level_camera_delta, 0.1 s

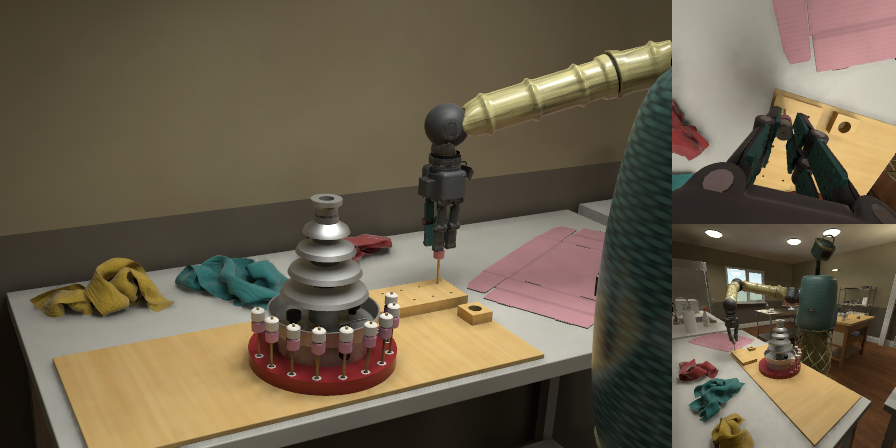R 226 584 1615, 1 100 0, 46 -1 -89, 19. Base. Camera 715, 1 33 94, 100 -3 0

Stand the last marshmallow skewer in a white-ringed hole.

R497475494500497500496 B500500500
